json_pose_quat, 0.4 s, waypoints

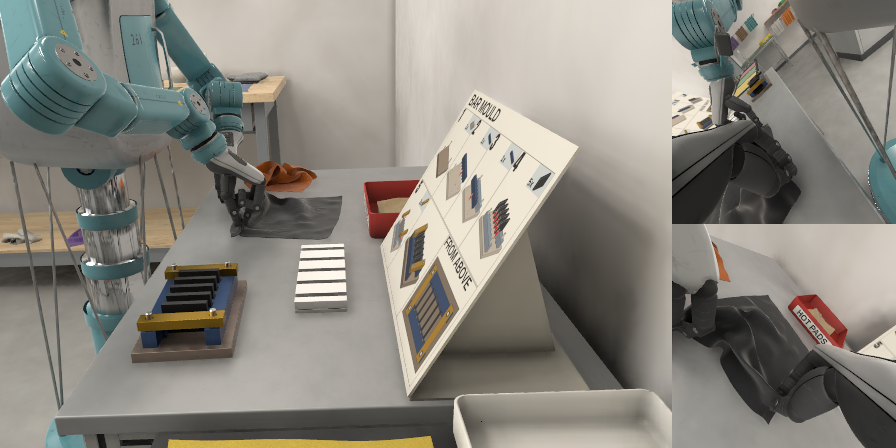R 325 -187 29, -10 -2 -99, 97 21 -10, 0, tips 14 38 125, 17 50 125, 6 45 64. L 268 -33 26, 0 0 -100, -14 99 0, 0, tips 13 -49 120, 21 -48 123, 4 -56 125. Base. Camera 501 -1216 383, 0 94 -34, 100 -1 -3
{"right": {"position": [0.325, -0.187, 0.029], "rotation": [0.033, -0.629, -0.776, 0.039], "gripper": 0.000, "thumb": [0.014, 0.038, 0.125], "index": [0.017, 0.050, 0.125], "middle": [0.006, 0.045, 0.064]}, "left": {"position": [0.268, -0.033, 0.026], "rotation": [0.002, 0.070, -0.998, -0.002], "gripper": 0.000, "thumb": [0.013, -0.049, 0.120], "index": [0.021, -0.048, 0.123], "middle": [0.004, -0.056, 0.125]}, "base": [0.000, 0.000, 0.000]}

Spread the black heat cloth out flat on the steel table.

{"right": {"position": [0.322, -0.188, 0.029], "gripper": 0.022, "thumb": [0.015, 0.021, 0.124], "index": [0.015, 0.074, 0.125], "middle": [0.006, 0.044, 0.073]}, "left": {"position": [0.267, -0.028, 0.027], "gripper": 0.037, "thumb": [0.015, -0.021, 0.125], "index": [0.021, -0.072, 0.125], "middle": [0.005, -0.072, 0.125]}}
